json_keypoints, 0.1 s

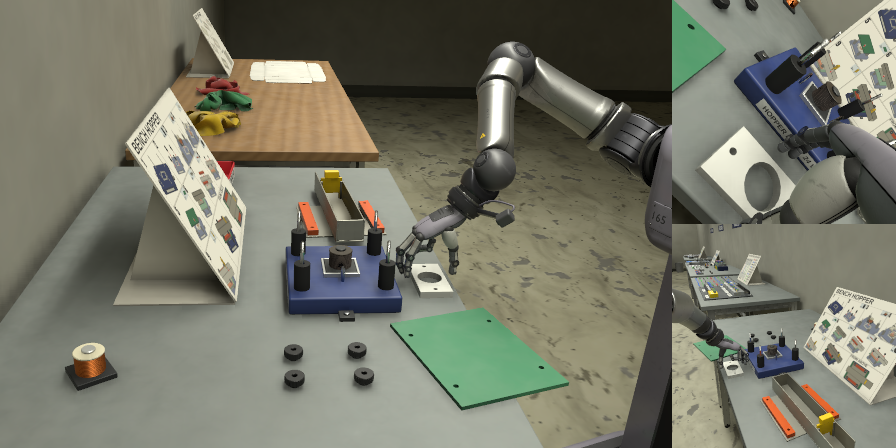R 523 -127 28, 0 0 -100, 96 -29 0, 71, tips 12 -1 105, 20 79 106, 5 85 105, -8 34 55. Base. Camera 1077 740 522, -37 -85 -38, -92 38 4
{"arm": {"points": [523.5, -126.5, 147.5, 479.7, -113.6, 27.7, 566.5, -139.4, 27.4], "thumb": [12.5, -1.2, 104.5], "index": [20.3, 79.2, 105.7], "middle": [5.3, 84.8, 105.1], "ring": [-8.2, 34.0, 55.5]}, "base": [0.0, 0.0, 0.000]}

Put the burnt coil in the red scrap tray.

{"arm": {"points": [525.6, -126.6, 203.8, 482.7, -114.0, 84.0, 567.7, -139.2, 83.7], "thumb": [12.6, -1.8, 104.7], "index": [20.2, 80.0, 105.6], "middle": [5.3, 80.4, 105.1], "ring": [-8.2, 34.1, 54.9]}, "base": [0.1, 0.0, 0.000]}
